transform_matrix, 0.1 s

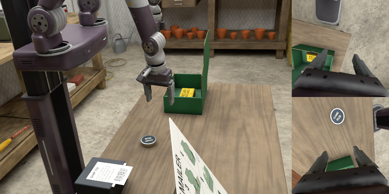R 431 -154 136, 2 10 -99, -97 23 1, 80. L 339 258 217, 0 0 -100, 0 100 0, 80. Base. Camera 643 -1109 640, -24 86 -45, 97 23 -8
right matrix: -0.232 -0.973 0.017 0.431 -0.967 0.232 0.104 -0.154 -0.105 0.007 -0.994 0.136; gripper: 0.080
left matrix: -1.000 0.000 -0.002 0.339 0.000 1.000 -0.004 0.258 0.002 -0.004 -1.000 0.217; gripper: 0.080
base: 0.000 0.000 0.000

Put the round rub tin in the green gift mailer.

right matrix: -0.275 -0.962 0.001 0.414 -0.962 0.275 0.006 -0.205 -0.006 0.000 -1.000 0.133
